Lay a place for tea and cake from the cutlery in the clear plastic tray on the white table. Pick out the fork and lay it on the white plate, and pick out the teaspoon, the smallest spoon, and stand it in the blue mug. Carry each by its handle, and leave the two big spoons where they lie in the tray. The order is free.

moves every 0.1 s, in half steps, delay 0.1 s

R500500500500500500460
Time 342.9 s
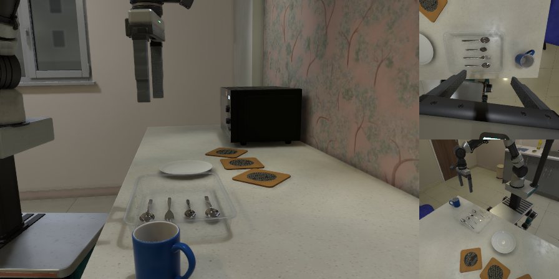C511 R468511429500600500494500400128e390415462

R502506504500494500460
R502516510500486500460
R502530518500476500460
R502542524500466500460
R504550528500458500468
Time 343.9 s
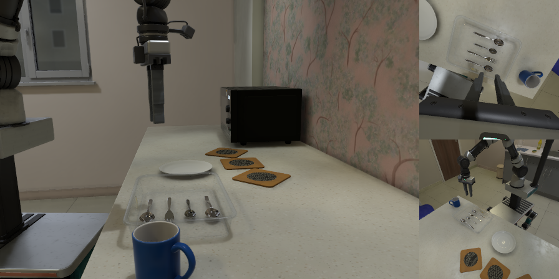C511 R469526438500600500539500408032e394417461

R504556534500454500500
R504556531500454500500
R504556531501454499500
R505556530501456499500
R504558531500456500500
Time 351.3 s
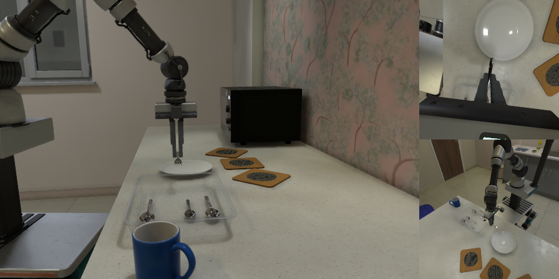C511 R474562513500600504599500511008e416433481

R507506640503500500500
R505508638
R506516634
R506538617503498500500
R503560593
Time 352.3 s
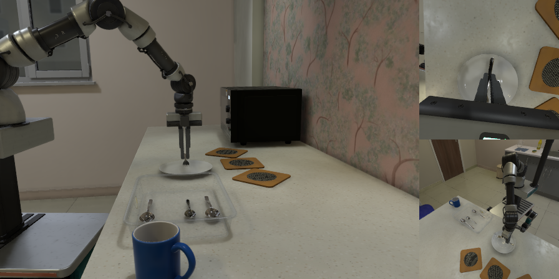C511 R476576552499600506599500512008e425450503

R501500499
hold
R500502500
R500514500
R500528500
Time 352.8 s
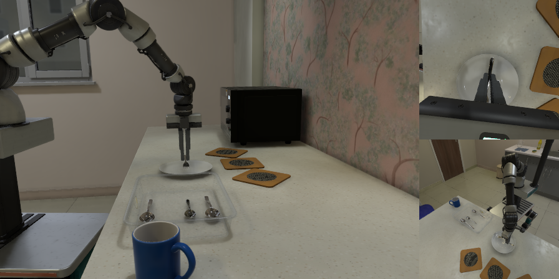C511 R476577552500600507599500512008e425450503

R500536500
R500532500
R500520500
hold
hold
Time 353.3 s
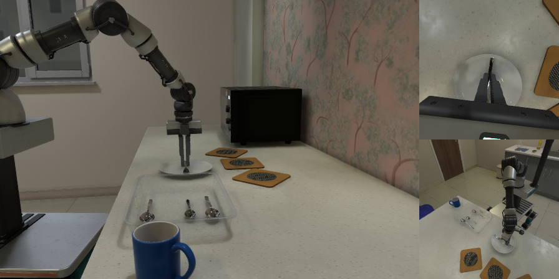C511 R476583552500600507599500512008e427453504

hold
R500500500500502500524
hold
hold
hold
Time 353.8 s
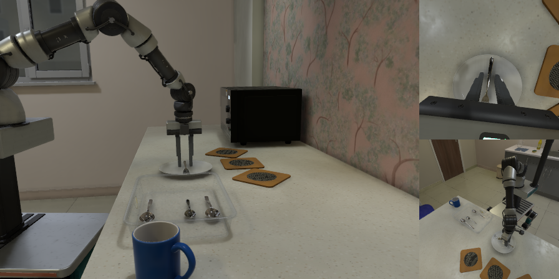C511 R476583552500600507599500511032e427453504

R500496500
R500474500
R500446497
R502414483
R504396463497500500500
R507406430
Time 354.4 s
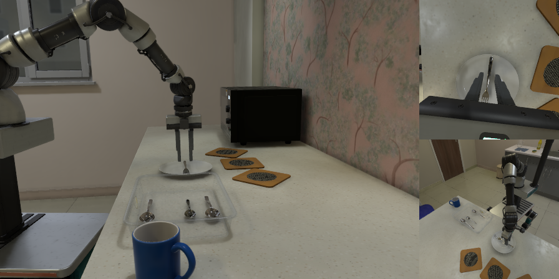C511 R476573551500600507599499511032e423445501

R510428401
R511462376497500500500
R512482364
R512496361
R515500361497500500500
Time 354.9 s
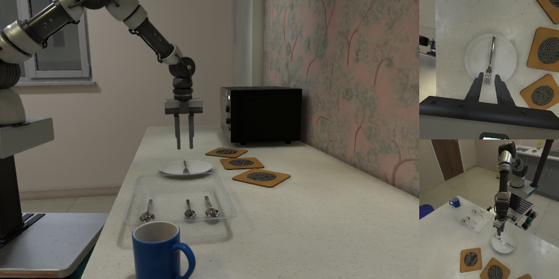C511 R478561528500600505599499511032e419436486

R515500361
R513500362496500502500
R513500359
R513500359496500502500
R513500359
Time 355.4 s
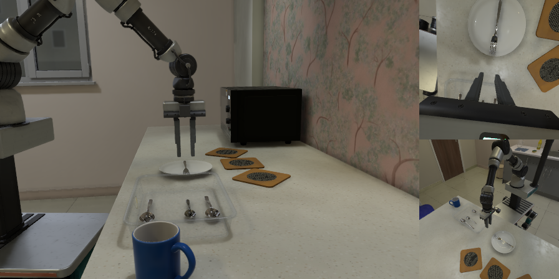C511 R481561499500600503599500511032e416435471

R515500361
R513506362497500500500
R515516366
R511540385496500499500
R509562408
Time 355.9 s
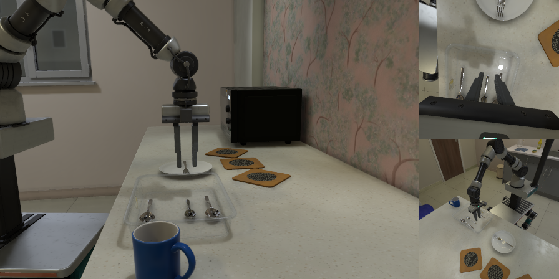C511 R483563470499600501599500512032e415438458

R505570445
R503562470
R501540493
hold
hold
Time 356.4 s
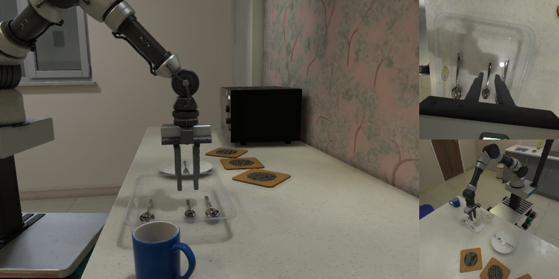C511 R484574460500600501599500511032e419445454

hold
hold
R500524500
R500548500
R500560500
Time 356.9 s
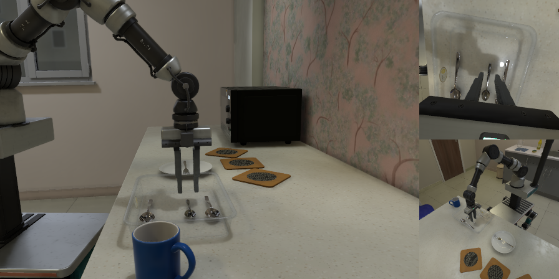C511 R484578460500600500599500511032e420447454

R500552500
R500530500
hold
hold
hold
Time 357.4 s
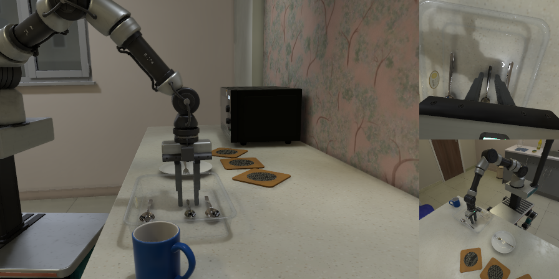C511 R484585460500600500599500511032e422451454

R500500500500500500468
R500500500
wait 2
R500498500
R501482501501502499500
R504460501503506494500
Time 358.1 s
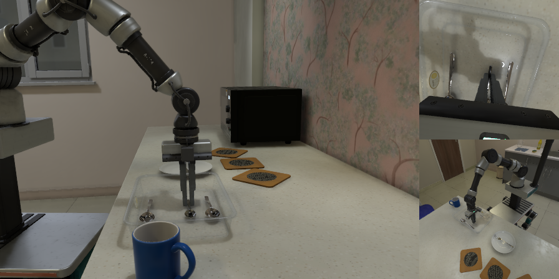C511 R484585460500600500599500511007e422451454

R513436501508514488500
R520418496514522483500
R525408488519528477500
R525404479522532474500
R524406465524532474500
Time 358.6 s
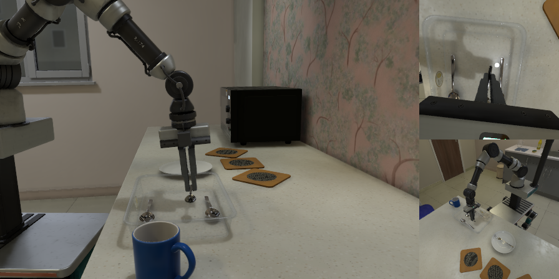C511 R488570459512599507599488498007e412439449

R519412453527532474500
R516420436529532475500
R510430425530532476500
R510440416530532476500
R504448411532530478500
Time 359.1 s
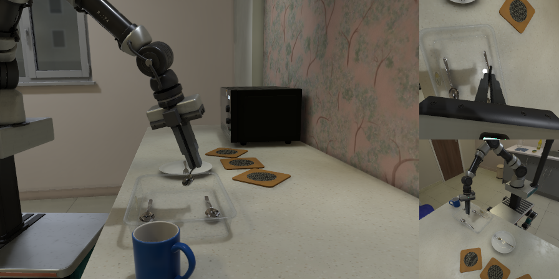C511 R491552447533592521592473471007e395434433

R502454407533528479500
R501454402535528477500
R498456400536526479500
R496456395536526479500
R492458394537526480500
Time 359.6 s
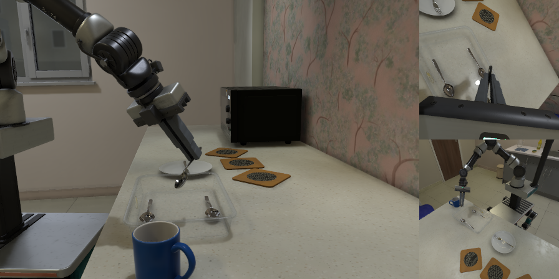C511 R491542427553579533578470445007e377442414

R492458391539524482500
R489460391540522483500
R486462389542522484500
R484468387543520483500
R482474385543520483500
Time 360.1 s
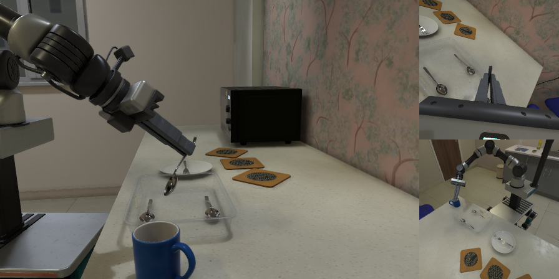C511 R488534404568560542564480426007e364458402

R482488390542516484500
R482500402539514487500
R486516427532512489500
R491524454525508491500
R496520477
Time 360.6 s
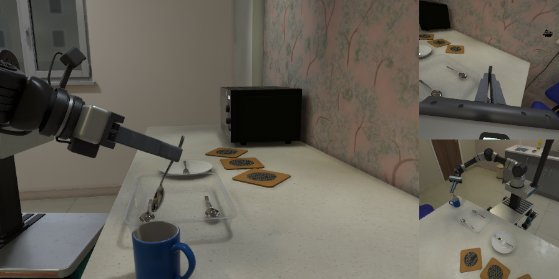C511 R485533383578539548554497416007e361477396

R500512492507502498500
hold
hold
hold
R496524499
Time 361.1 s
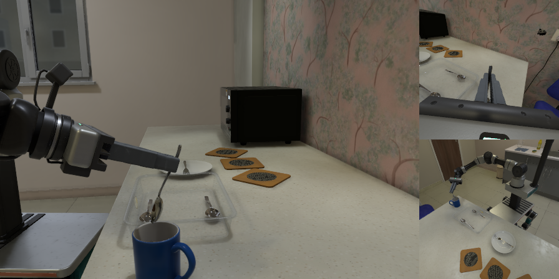C511 R484535382579536549552500415007e361479395

R493552496
R488586492499500501500
R487602491
R487602491
R488590492499502501500
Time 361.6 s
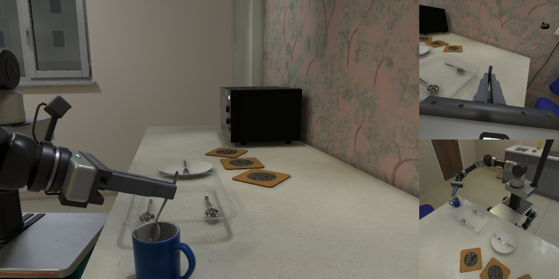C511 R482551380579536549553500415007e362489395

R491566495
R494546497
R496526499499500501500
hold
hold
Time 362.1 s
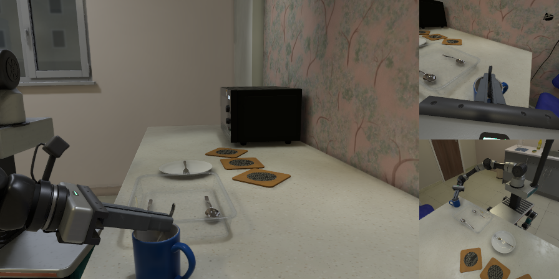C511 R481560380579537548552500415007e363495395

hold
hold
R500500500500500500517
hold
hold
hold
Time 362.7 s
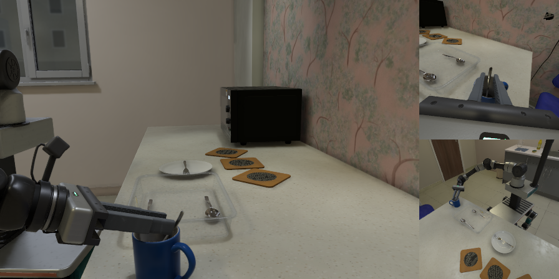C511 R481561380579537548552500415024e363495395

R496490496
R483472489
R467448477
R446430467
R436422460
R430424457
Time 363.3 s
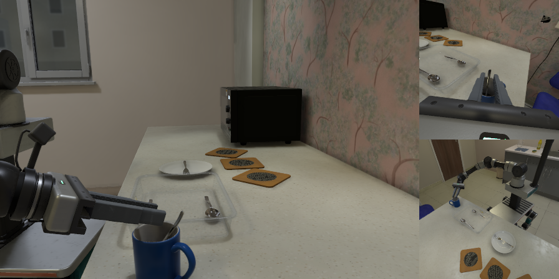C511 R475552376579538548552500415024e357488394

R439434463
R451448468
R465466479
hold
R493494496
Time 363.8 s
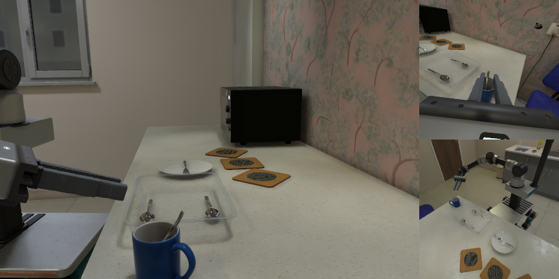C511 R464540369579538548552500415024e350482394

hold
hold
hold
R500500500
hold
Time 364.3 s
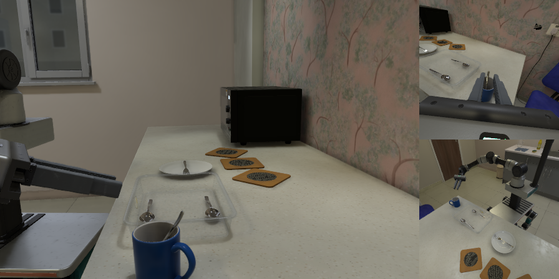C511 R463540369579537548552500415024e350482394

hold
hold
hold
hold
hold
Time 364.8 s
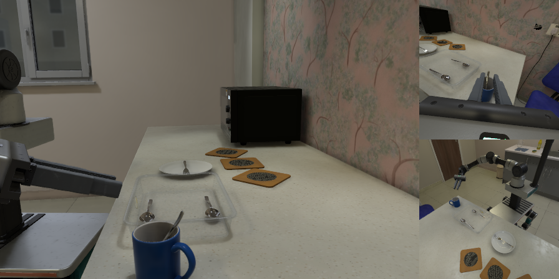C511 R463540369579537548552500415024e350482394

done
